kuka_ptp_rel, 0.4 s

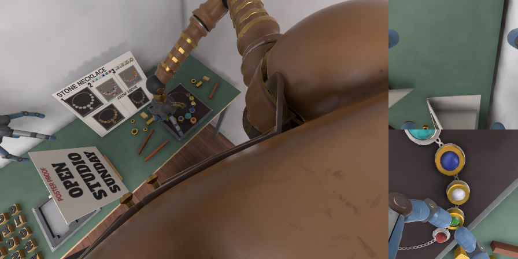R joints 38 95 -129 122 71 -54 -2, 508 -161 42, 0 0 -100, 0 100 0, 14, tips 0 -17 163, 145 0 159, 0 16 162, -145 0 158. L joints 60 72 -84 84 82 -88 -111, 738 418 167, 2 -20 -98, 68 72 -14, 190, tips 0 105 179, 105 0 179, 0 -105 179, -105 0 179. Torso joints 447. Base. Camera 85 -34 808, 31 -25 -92, -61 -79 0

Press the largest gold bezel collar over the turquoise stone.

R: PTP_REL {A1 -0.13, A2 -0.10, A3 0.03, A4 -0.07, A5 -0.01, A6 -0.07, A7 0.09}
R: GRIP(19.5)
R: SET_thumb({thumb_x 0.0, thumb_y -1.8, thumb_z -0.3})
R: SET_middle({middle_x 0.0, middle_y 2.5, middle_z -0.5})
L: PTP_REL {A1 -0.04, A2 -0.02, A3 -0.02, A4 -0.08, A5 -0.01, A6 0.02, A7 -0.04}
L: GRIP(190.1)
